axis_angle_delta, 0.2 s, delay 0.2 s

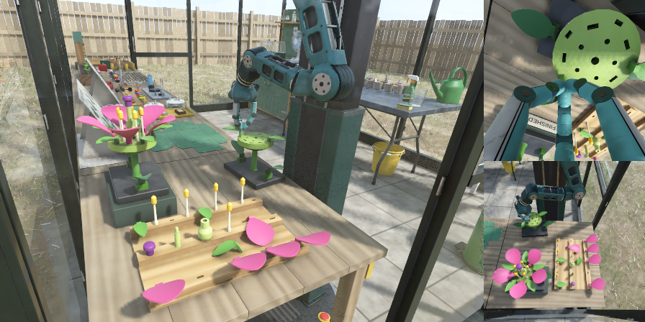R 95 -180 193, 1 0 -100, 9 100 0, 0, tips 0 -7 153, 7 4 154, -7 4 153. Base. Camera 672 646 509, -53 -74 -41, -83 56 4

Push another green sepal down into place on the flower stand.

position: 0.1 0.1 -2.2; rotation: 0.97 0.24 -0.01 0.1; gripper: 3.8; thumb: 0.0 3.2 -2.5; index: -3.9 -2.3 -4.1; middle: 3.9 -2.3 -3.9
base: 0.0 0.0 0.0
